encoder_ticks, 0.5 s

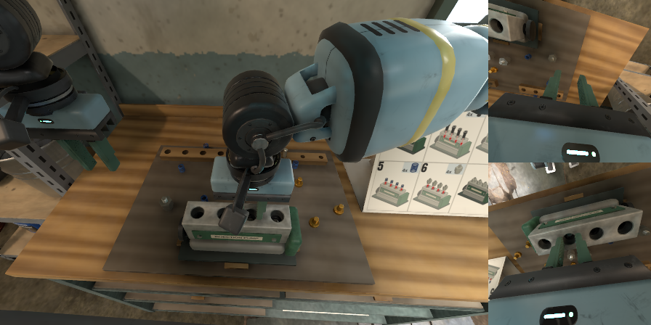R joints 137 13 -100 113 -74 77 -84, 374 3 140, 0 0 -100, -1 100 0, 23. L joints 138 60 -92 120 107 -98 62, 417 270 209, 0 0 -100, -1 100 0, 33. Torso joints 400. Base. Head 3 48. Camera 195 4 472, 67 4 -74, 6 -100 0
3604,2201,905,3336,1201,2930,1088,23,3613,2726,998,3418,3261,936,2757,33,400,0,0,2048,2084,2595

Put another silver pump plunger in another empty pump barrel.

3611,2217,908,3308,1215,2945,1045,26,3614,2725,998,3417,3261,936,2758,33,399,0,0,2048,2084,2595
